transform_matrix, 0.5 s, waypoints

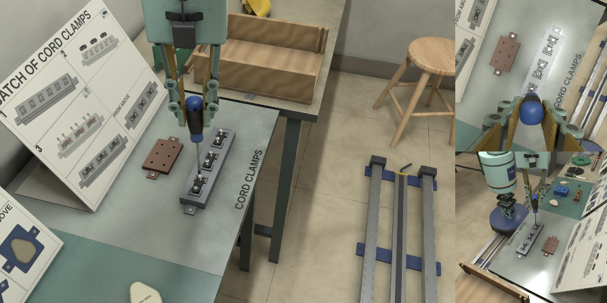R 626 -524 223, 0 0 -100, -96 -26 0, 32. Camera 394 28 726, 21 -67 -71, -96 -29 0
matrix: 0.263 -0.965 0.003 0.626 -0.965 -0.263 -0.002 -0.524 0.003 -0.002 -1.000 0.223; gripper: 0.032

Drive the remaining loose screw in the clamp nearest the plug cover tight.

matrix: 0.873 -0.488 0.001 0.623 -0.488 -0.873 -0.003 -0.525 0.003 0.002 -1.000 0.223; gripper: 0.000
